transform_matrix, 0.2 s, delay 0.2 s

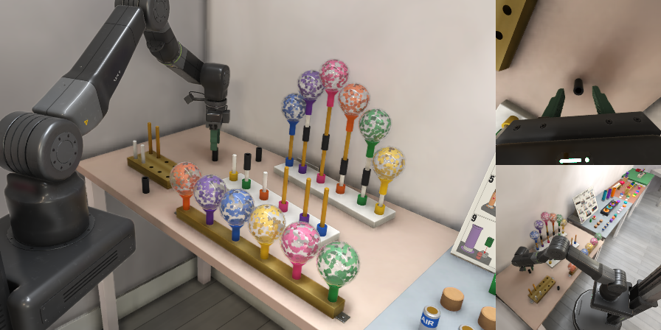R 729 -26 62, 0 0 -100, 94 34 0, 50. Base. Camera -518 -669 661, 83 35 -43, 41 -91 4
matrix: -0.340 0.940 0.000 0.729 0.940 0.340 0.002 -0.026 0.002 0.001 -1.000 0.062; gripper: 0.050
base: 0.000 0.000 0.000

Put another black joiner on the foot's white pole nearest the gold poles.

matrix: -0.340 0.940 0.001 0.730 0.940 0.340 0.002 -0.026 0.002 0.002 -1.000 0.028
